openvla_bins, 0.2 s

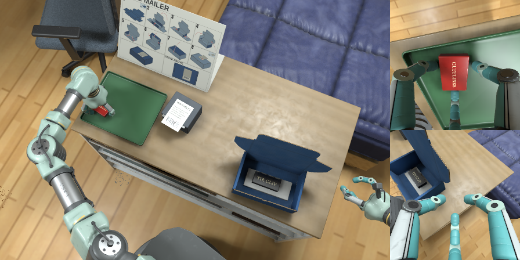R 506 189 1130, -36 -36 86, 92 -1 38, 40, tips 0 -28 147, 24 14 147, -24 14 147. L -374 -91 1407, 0 34 94, 8 -94 34, 71, tips 0 43 146, 38 -22 146, -38 -22 146. Base. Camera 2052, 0 -34 -94

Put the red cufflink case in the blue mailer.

128 128 128 128 128 128 71 128 128 128 128 128 128 128 128 128 128 128 128 128 128 128 113 128 126 128 127 129 128 129 129 128 128 128 128
